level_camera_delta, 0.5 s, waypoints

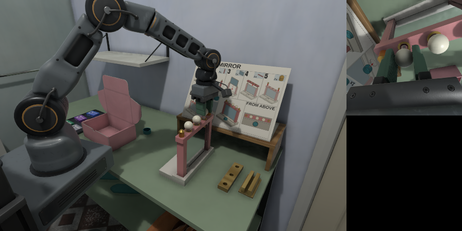R 113 299 684, 0 100 -1, -71 -1 -70, 29. Base. Camera 523, -1 42 91, 100 1 0

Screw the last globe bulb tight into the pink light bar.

R500507500500500500498 B500500500
